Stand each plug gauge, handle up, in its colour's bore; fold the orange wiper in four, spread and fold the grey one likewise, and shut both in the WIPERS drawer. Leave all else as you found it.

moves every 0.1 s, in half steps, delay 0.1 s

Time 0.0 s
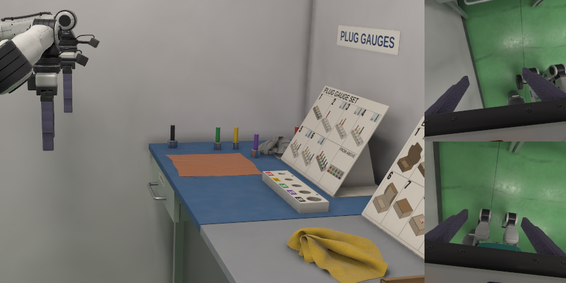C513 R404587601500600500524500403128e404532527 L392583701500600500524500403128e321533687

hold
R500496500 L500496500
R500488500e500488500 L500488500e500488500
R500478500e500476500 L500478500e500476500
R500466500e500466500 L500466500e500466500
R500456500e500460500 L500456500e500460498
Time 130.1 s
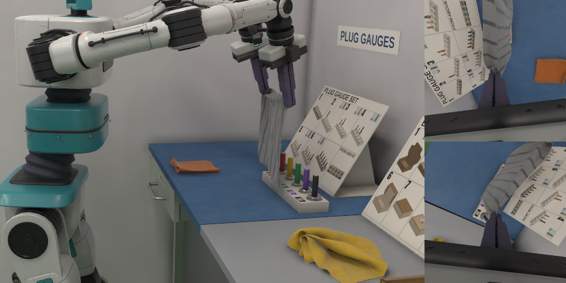C513 R556564634521595524574468559002e487513567 L545564690528592528409534477002e474503726

hold
hold
hold
hold
hold
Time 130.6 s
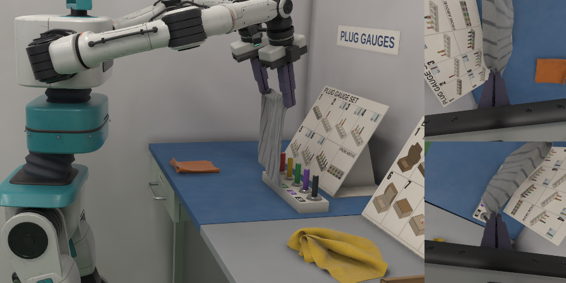C513 R556564634521595524574468559002e487513567 L544564690528592527409534477002e474503726

hold
hold
hold
hold
hold
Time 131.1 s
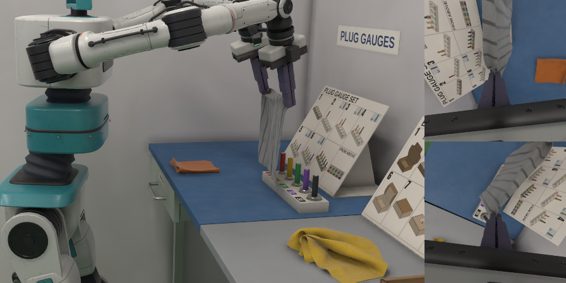C513 R556564634521595524574468559002e487513567 L544564690528592527409534477002e474503726

hold
hold
hold
hold
hold
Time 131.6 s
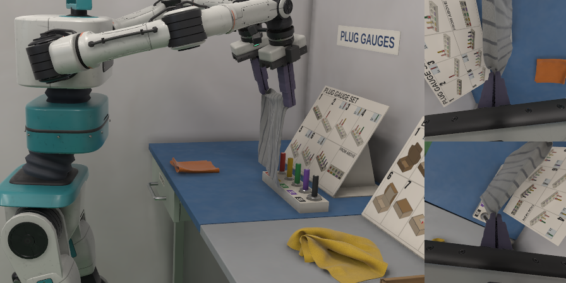C513 R556564634521595524574468559002e487513567 L544564690528592527409534477002e474503726

hold
hold
R494522499 L494522499
R486546497 L486546497
R483564494 L480564496
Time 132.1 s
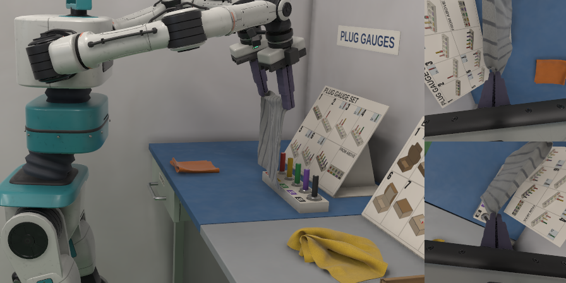C513 R554569633521595524574468559002e488515564 L543569690528592528409535477002e475505728

R477572493 L477572493e504520511
R469576493 L469576493e502518511
R459576489500500498500 L459574491500500498500
R446570486501500494500 L446570486501500496500
R434564483501500494500 L436564484501500494500
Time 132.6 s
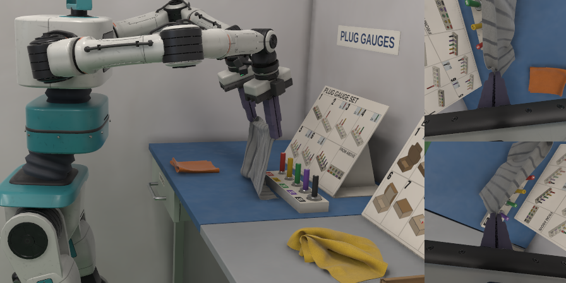C513 R545589631524594524574466559002e486523552 L533588687530591528410536478002e475510731

R428560482503500495500 L428562482502498492500
R426560482501500494500 L426560482502498492500
R424560481502498492500 L426558482501500494500
R426558482502498492500 L426558482501500494500e512516484
R426558482501500494500e481520465 L424558481501500494500
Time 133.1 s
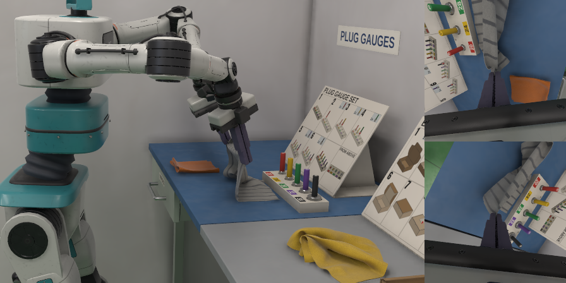C513 R525605626531591526571460558002e480529538 L513605682537588529413544478002e477516730

R426558482501500494500e482522469 L426556482501500494500
R430552482501500494500e484526472 L432554483501498494500
R436550484 L436550484
R442544485 L442542485500500498500
R448540486 L447540488
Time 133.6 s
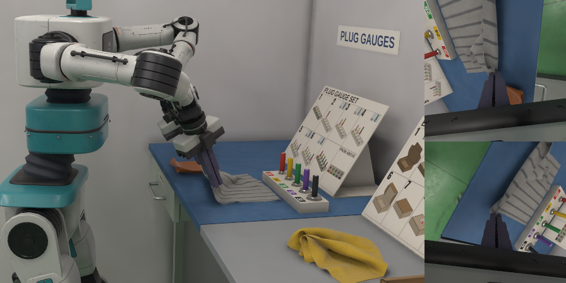C513 R506619621534590527569456557002e476536532 L495619677541586531415548478002e482525721

R456534488 L455532490
R465526490500500498500 L465526492
R480514496 L480514496
L494504499
hold
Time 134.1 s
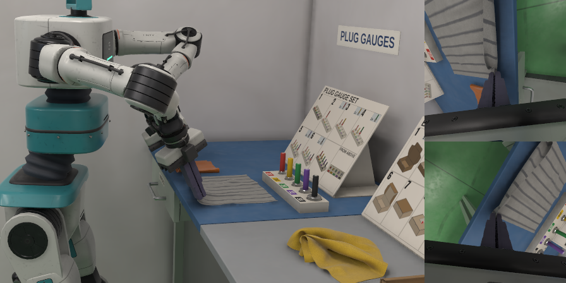C513 R499625619535590527569456557002e473541529 L487624676541586530415548479002e484531717

hold
R500500500500500500534 L500500500500500500534
hold
hold
hold
hold
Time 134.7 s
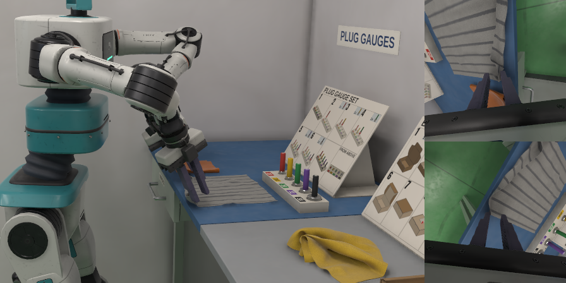C513 R499625619535590527569456557036e474541529 L487624676541586530415548478036e484531717

hold
R488502497499500506500e502488498 L488504497499500506500
R465508490496500518500 L467510491496500518500
R448506486494500527500 L448506486494500527500
R440496485493500533500 L438496486493500533500
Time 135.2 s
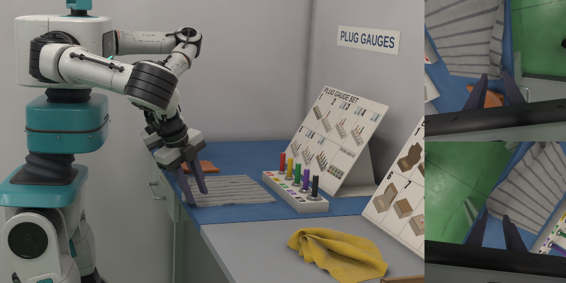C513 R494626618527593526573463558036e474539529 L482626674533590529411540478036e484531718

R457464490493500529500e504462501 L456466488492500527500
R488424499495502515500 L491424496495500515500
R530408511496510509500 L530410505496500509500
R567424521495520511500 L567424511495502511500
R593446531494528517500e536466557 L595446515494502517500
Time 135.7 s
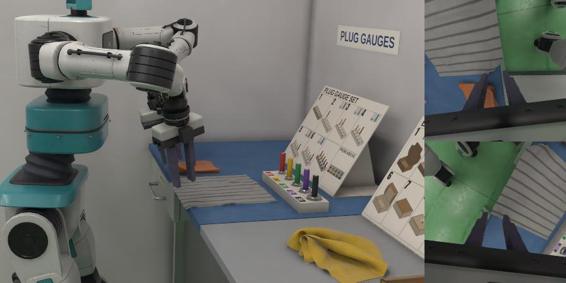C513 R491610618510597520581480555036e476528533 L480610673516596523405522476036e479521730

R604462538494534519500 L607462518492502519500
R602468537496534518500 L605470517492502517500e490494516
R593474533498532516500 L597474515493502515500e500496498
R578478526499526512500 L579478512495502513500
R557486519498520508500 L555484510496502509500
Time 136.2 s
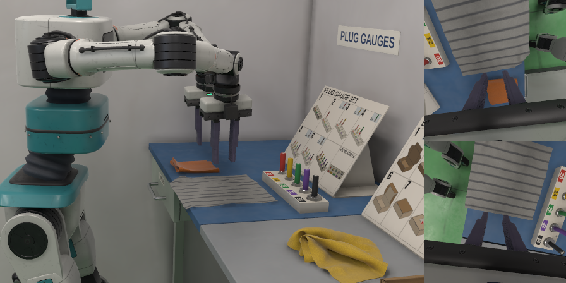C513 R517600627498599515596497529036e486525552 L507601677500599516403503477036e477520733

R534492512499512504500 L532492505
L512498503
L502500500
L500500500500500500500
hold
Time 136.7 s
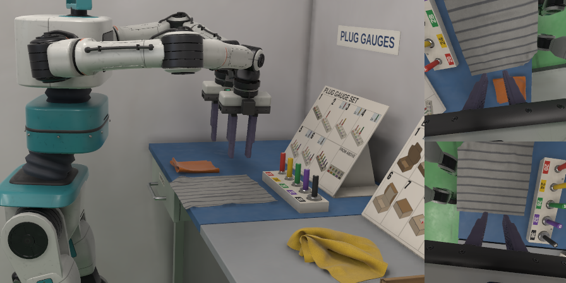C513 R523599629496599515598500522036e487525555 L513599678497599515403500478036e477520732

L500500500
R500510502 L498510502
R497526505500498500500 L491526502500498500500
R492548508500496500500 L484548507500496500500
R487566513500494500500 L479566510500494500500
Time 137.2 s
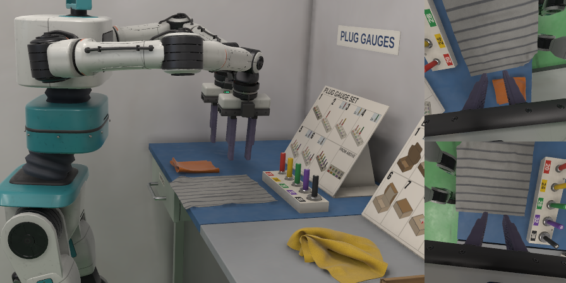C513 R523603630496599515597500523036e488527556 L511603679496599514403500477036e477523733

R484578515500494500500 L475578511500494500500e497530512
R487580513500494500500 L475578509500494500500
R490570508 L484568507
R495554505500498498500 L491554504500498500500
R497540503 L495542503
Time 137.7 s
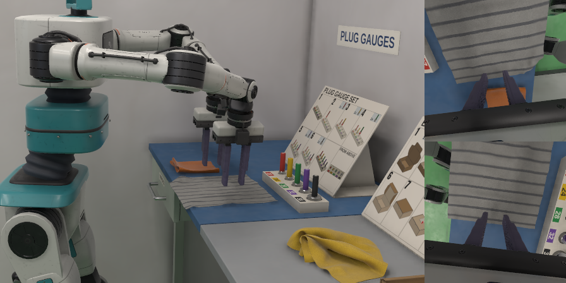C513 R520622633495599514596501528036e489537559 L506622681495599515404500472036e477532735

R500534500 L498534500
R500532498 L502530500
R500528500 L500528498
R500520500 L500522498
R500510500 L500510500
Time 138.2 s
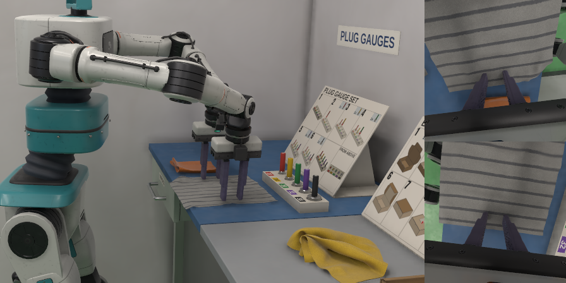C513 R520631633496599514596500528036e488541561 L506631681495599515404500472036e478536733

hold
hold
R500506500500500502490 L500506502500500500490
R500506500500500500490 L500506502500500500490
R500506500500500500490 L500506502500500500490
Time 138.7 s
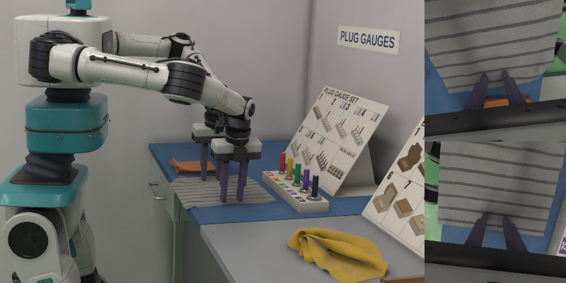C513 R520631633496599514596500528036e488541561 L506631681496599514404500472036e478536734

L500506502500500500490
R500506500500500500490 L500506502500500500490
R500506500500500500490 L500506502500500500490
R500506500500500500490
R500506498500500500492 L500506502502500502492
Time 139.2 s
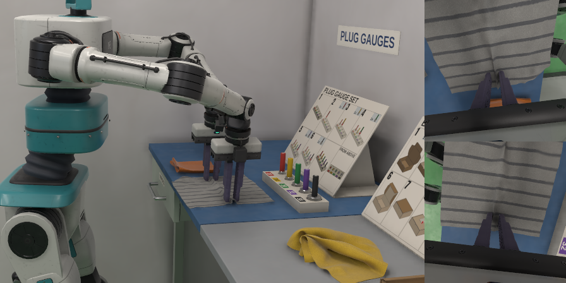C513 R520631633496599514596500528016e488541561 L506631681497599514404501472017e477536734

R500506498500500500492 L500506502502500502492
R500506498500500502492 L500506502502498500492
R500506500500500502495
L500506502500500500500
L498506502500500502495
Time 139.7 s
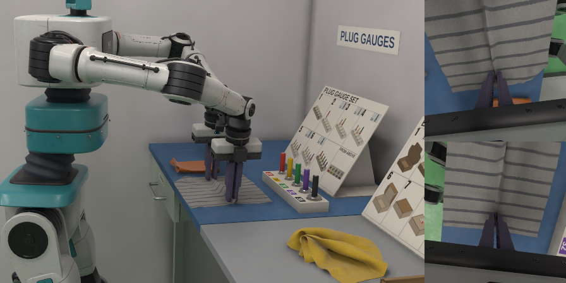C513 R520631633496599514596500528006e488541561 L506631681496599514404501471008e478536734

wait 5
L500506502
hold
R500496500 L500496502
R500476500 L500476502e499478504
R506450499 L508450502500502498500
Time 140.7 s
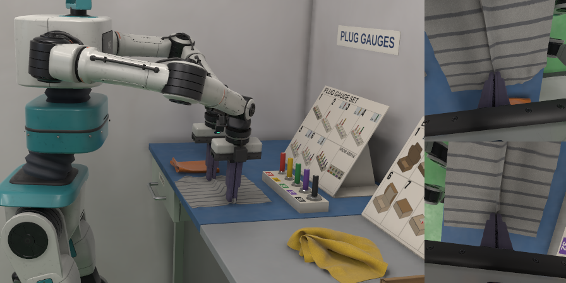C513 R520630633496599514596500528002e489540560 L506630681495599514404500471002e477534734

R519432498500500498500 L520432500501502494500
R533426497501502496500 L535426500504502491500
R544422497501504496500 L549422501505502487500
R548422498501504496500 L553422500505504487500
R548422498501504496500 L553422500503504486500e501458488
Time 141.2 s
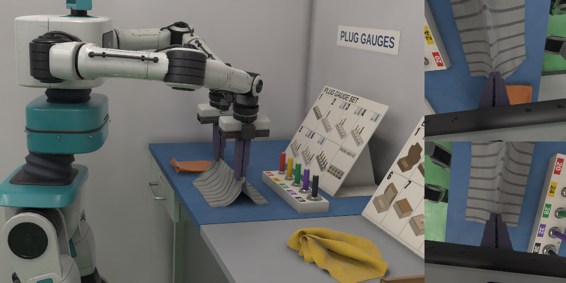C513 R527611633498599515596498526002e489531560 L514611681504599516404509474002e477524734

R541434499 L546434498503502486500
R531450499500502498500 L535450500502502490500
R518470500 L522470501503502495500
hold
R502500500500500498500 L502498500500500498500
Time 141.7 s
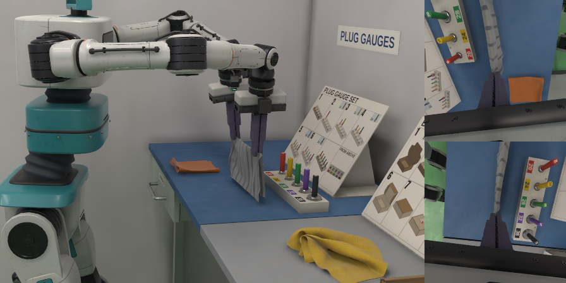C513 R536597633500599516597496524002e489526563 L524597681513597519404517476002e477518732

R500502500
hold
hold
hold
hold
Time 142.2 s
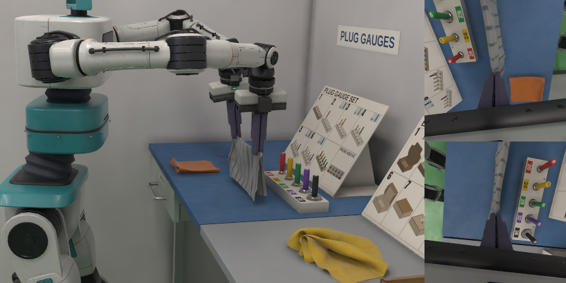C513 R536597633501599516597495524002e489526563 L524597681513597519405518476002e477518732

hold
hold
hold
hold
hold
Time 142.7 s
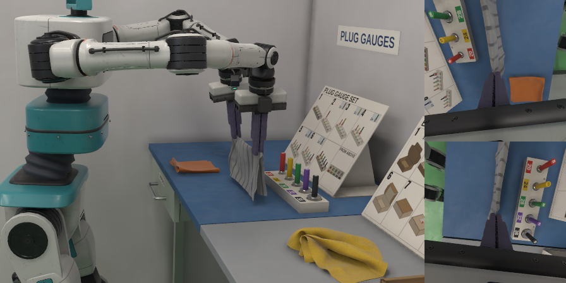C513 R536597632501599516597495524002e489526563 L524597681513597519405518476002e477518732

hold
hold
hold
hold
hold
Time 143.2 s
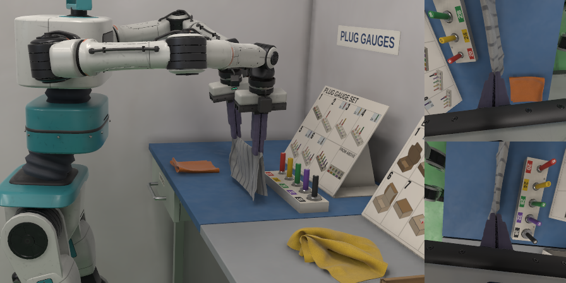C513 R536597632501599516597495524002e489526563 L524597681513597519405518476002e477518732

hold
R484512497500500498500 L485514495501500494500
R469526491501500496500 L469528491503500486500
R457540488501500494500 L457538488504500482500
R452546487e487506456 L452544487504500482500
